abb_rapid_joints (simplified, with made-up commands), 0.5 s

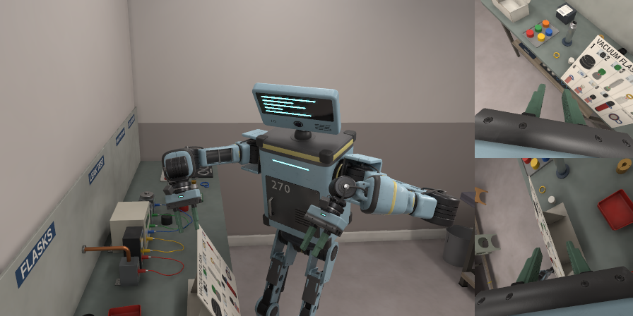R joints 101 26 -75 73 96 -78 12, 593 -88 1148, 18 44 -88, 59 -76 -26, 45. L joints 113 71 -86 126 73 -73 48, 472 300 1174, 63 -10 -77, -17 -98 -1, 31. Torso joints 503. Base. Camera 1338 730 1776, -73 -60 -32, -64 77 2
T_ROB_R: MoveAbsJ [101.3,26.4,-74.7,73.3,95.9,-77.9,12.4], v10, fine, tool0;
T_ROB_R: g_MoveTo 44.8;
T_ROB_L: MoveAbsJ [112.8,71.1,-85.9,126.3,72.9,-72.7,48.3], v10, fine, tool0;
T_ROB_L: g_MoveTo 31.4;
Set_torso [503.2];
Set_base [0.0,0.0,0.0];

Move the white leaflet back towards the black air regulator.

T_ROB_R: MoveAbsJ [97.6,21.4,-71.8,61.5,101.9,-79.2,1.9], v100, fine, tool0;
Set_base [-0.1,-0.1,0.0];
